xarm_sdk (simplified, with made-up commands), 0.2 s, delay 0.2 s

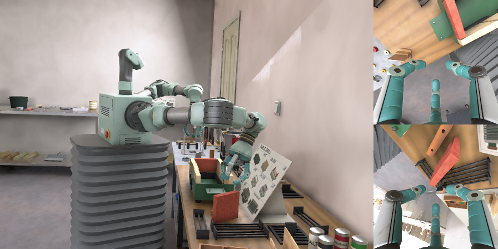R 300 -457 170, -50 -7 -87, 14 -99 0, 47, tips 0 -32 147, 27 16 146, -27 15 146. L 465 139 240, 0 1 -100, -40 -92 -1, 47, tips 0 32 146, 27 -16 147, -27 -16 146. Base. Camera -407 -1440 517, 46 88 -12, 89 -46 4
right.set_servo_cartesian([300.4, -457.0, 170.3, -179.9, 30.1, 8.2])
right.set_gripper_position(280)
right.move_thumb(0.0, -31.7, 146.5)
right.move_index(27.3, 16.1, 146.3)
right.move_middle(-26.8, 15.4, 146.1)
left.set_servo_cartesian([465.4, 138.9, 239.5, -179.7, 0.1, -23.4])
left.set_gripper_position(282)
left.move_thumb(0.0, 31.8, 146.5)
left.move_index(27.4, -15.7, 146.7)
left.move_middle(-27.2, -15.5, 146.3)
base.move(0.0, 0.0, 0.0)

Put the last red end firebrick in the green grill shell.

right.set_servo_cartesian([302.0, -457.8, 151.3, -179.9, 30.0, 8.4])
right.set_gripper_position(282)
right.move_index(27.4, 16.0, 146.2)
right.move_middle(-27.1, 15.5, 146.1)
left.set_servo_cartesian([465.5, 138.7, 239.5, -179.7, 0.1, -23.4])
left.set_gripper_position(280)
left.move_thumb(0.0, 32.4, 146.2)
left.move_index(27.5, -15.6, 146.8)
left.move_middle(-27.6, -15.6, 146.3)
base.move(-0.1, 0.0, 0.0)
